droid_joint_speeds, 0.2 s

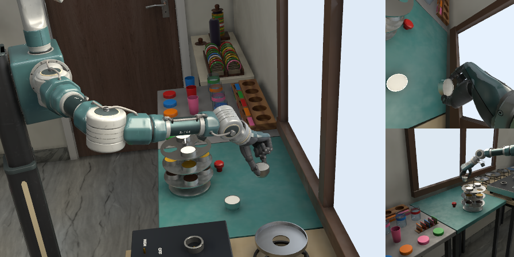R joints 87 78 -98 81 108 -40 -58, 581 -468 948, 25 -25 -94, 71 71 0, 28, tips 15 17 124, 15 75 125, 7 45 63, -10 42 56, -22 41 51. Torso joints 703. Base. Camera 23 -1631 1745, 26 85 -46, 94 -34 -9

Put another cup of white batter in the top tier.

[0.11, 0.28, 0.21, 0.83, -0.09, -0.34, -0.04, 0.86, 0.000, 0.000, 0.000, 0.000, 0.000, 0.000, 0.000, 0.000, 0.000, 0.000, 0.000, 0.000, 0.000, 0.000, 0.000, 0.000, 0.000, 0.000, 0.00]
